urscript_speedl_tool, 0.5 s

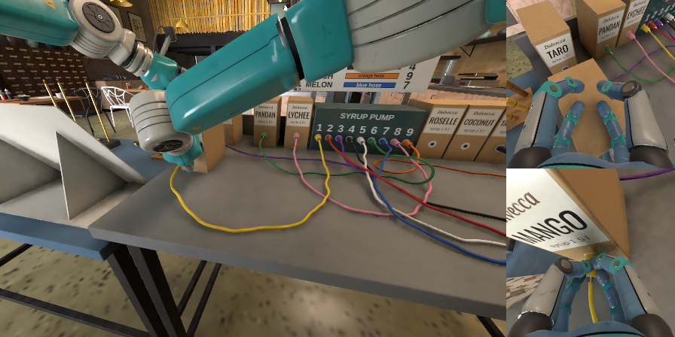R -166 185 432, -16 57 80, 23 81 -53, 5, tips 0 -2 120, 6 0 121, 0 17 122, -16 0 122. L -153 54 509, 56 57 60, 79 -58 -19, 27, tips 0 20 123, 20 0 123, 0 -21 124, -21 0 124. Base. Head -9 28. Camera 246, 0 46 89, 100 0 0

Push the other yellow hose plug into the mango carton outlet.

speedl(in_tool([-0.007, 0.006, -0.009, 0.00, 0.00, 0.00]), a=5) # right
rq_move(227) # right
set_thumb([0.000, -0.056, 0.042]) # right
set_index([0.080, 0.000, 0.075]) # right
set_middle([-0.004, 0.085, 0.067]) # right
set_ring([-0.083, -0.004, 0.065]) # right
speedl(in_tool([0.000, 0.000, 0.000, 0.00, 0.00, 0.00]), a=5) # left
rq_move(191) # left
set_thumb([0.000, 0.000, 0.000]) # left
set_index([0.000, 0.000, 0.000]) # left
set_middle([0.000, 0.005, -0.001]) # left
set_ring([0.002, 0.000, -0.001]) # left
set_base([0.000, 0.000, 0.000])
set_head([0.00, 0.00])
